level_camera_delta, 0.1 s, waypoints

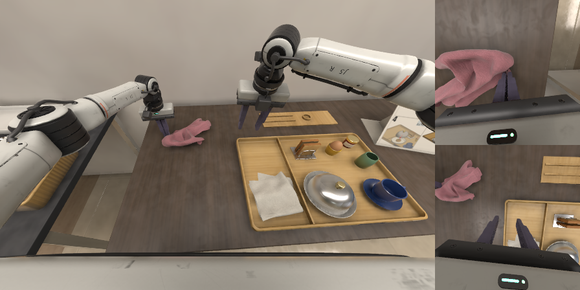R 112 361 375, -6 98 17, 100 6 -4, 50. L -249 528 483, 0 100 0, -99 0 -17, 3. Base. Head 0 52. Camera 1361, 0 78 62, 100 0 0

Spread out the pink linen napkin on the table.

R500501501500501500500 L499506499500500500503 B500500500 E501500
